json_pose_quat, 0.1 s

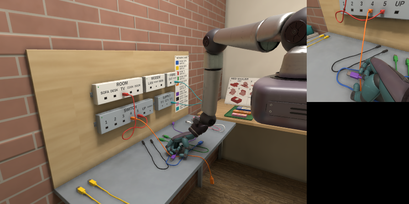R 472 -70 825, -9 55 -83, 99 17 0, 16, tips 17 25 106, 17 69 107, 6 43 74, -10 40 66, -21 39 60. Base. Camera 80 568 1278, 61 -76 -24, -79 -62 -4
{"arm": {"position": [0.472, -0.070, 0.825], "rotation": [0.223, -0.616, -0.732, -0.189], "gripper": 0.016, "thumb": [0.017, 0.025, 0.106], "index": [0.017, 0.069, 0.107], "middle": [0.006, 0.043, 0.074], "ring": [-0.010, 0.040, 0.066], "little": [-0.021, 0.039, 0.060]}, "base": [0.000, 0.000, 0.000]}

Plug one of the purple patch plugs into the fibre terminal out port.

{"arm": {"position": [0.470, -0.070, 0.825], "thumb": [0.016, 0.025, 0.106], "little": [-0.021, 0.039, 0.059]}}
